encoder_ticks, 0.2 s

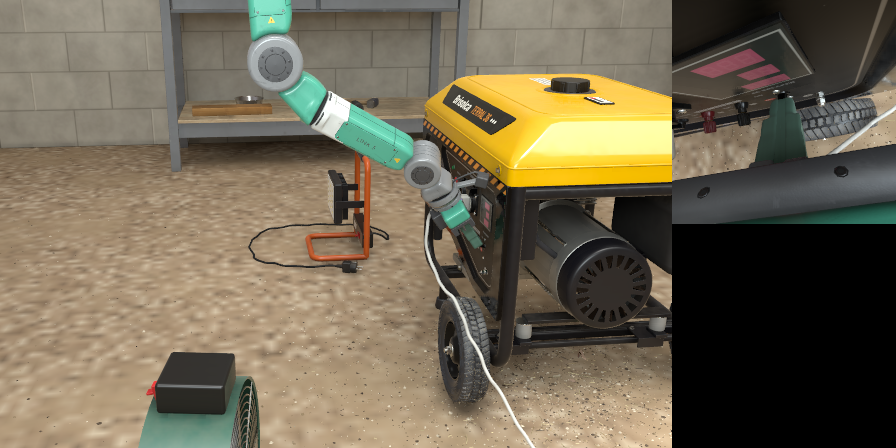R joints -84 -5 -6 65 22 -27 -14, -45 419 373, -18 58 -80, 98 1 -21, 0. Torso joints 37. Base. Camera 1381 -27 912, -94 10 -32, 11 99 0
1092,1996,1979,2791,2303,1745,1889,0,37,0,0,2048

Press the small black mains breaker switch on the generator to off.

1091,2004,1980,2766,2316,1759,1874,0,37,0,0,2048
